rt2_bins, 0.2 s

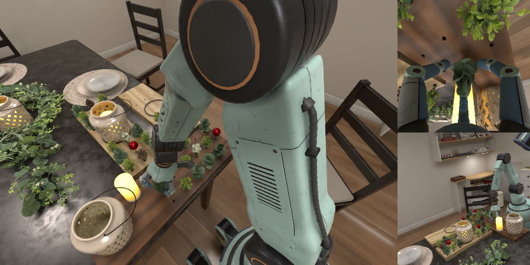R 332 76 67, 12 21 -97, -51 85 12, 59, tips 0 -38 146, 33 19 146, -33 18 146. Base. Head -42 50. Camera 34 158 676, 48 -43 -76, -67 -74 0

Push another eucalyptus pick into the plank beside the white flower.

0 128 128 128 128 128 128 162 128 131 128 125 126 128 131 126 128 128 128 128 128 128
